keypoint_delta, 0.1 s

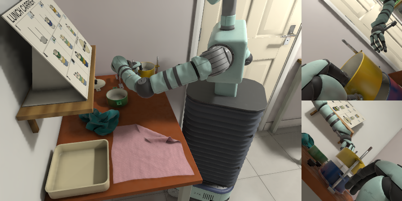R 169 711 1259, -69 70 -20, -67 -72 -19, 22, tips 13 22 105, 18 56 106, 4 56 105. L -60 642 1151, 25 91 32, -53 41 -75, 0, tips 13 -32 104, 17 -44 105, 4 -44 105. Base. Camera 753, 1 59 80, 100 -1 0

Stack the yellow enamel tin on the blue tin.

R500500500497497499503503501t500500500i499500499m500500500 L500515499500499501500499501t501487495i500508497m500507496 B500500500
